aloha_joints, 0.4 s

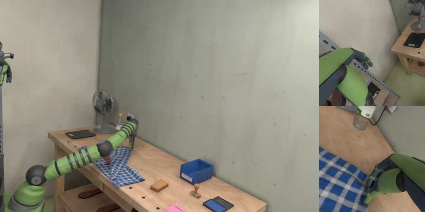R joints -97 -49 -94 54 -64 69 -15, 532 -818 16, -6 2 -100, 97 -25 -7, 23, tips 15 22 147, 23 60 144, 6 59 143. L joints -90 27 -60 35 -13 109 24, 361 20 508, 0 0 -100, -100 0 0, 118, tips 15 27 141, 23 -110 144, 6 -110 144. Torso joints 217. Camera -1447 -578 816, 95 -21 -21, -19 -98 10
[-1.565, 0.479, -1.055, 0.605, -0.219, 1.899, 0.415, 1.00, 0.015, 0.027, 0.141, 0.023, -0.110, 0.144, 0.006, -0.110, 0.144, -1.701, -0.862, -1.647, 0.937, -1.111, 1.200, -0.261, 0.19, 0.015, 0.022, 0.147, 0.023, 0.060, 0.144, 0.006, 0.059, 0.143, 0.217]

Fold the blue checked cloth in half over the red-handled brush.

[-1.562, 0.480, -1.054, 0.601, -0.217, 1.901, 0.414, 1.00, 0.015, 0.027, 0.141, 0.023, -0.110, 0.144, 0.006, -0.110, 0.144, -1.699, -0.864, -1.649, 0.940, -1.113, 1.198, -0.261, 0.00, 0.015, 0.027, 0.147, 0.023, 0.053, 0.144, 0.006, 0.052, 0.143, 0.216]
